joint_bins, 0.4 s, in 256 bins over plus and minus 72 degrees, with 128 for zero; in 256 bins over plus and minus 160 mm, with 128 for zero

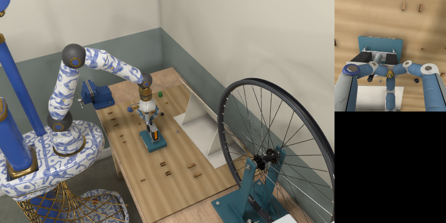R joints 17 19 9 113 -4 49 -70, 460 -62 131, -1 0 -100, 43 90 0, 14, tips 0 -14 132, 14 7 133, -13 9 132. Torso joints 582. Base. Camera 127 -1099 1140, 29 69 -66, 90 -42 -4

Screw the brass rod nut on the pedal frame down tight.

128 128 128 128 129 128 129 8 128 131 128 124 127 128 132 125 128 128 128 128 128
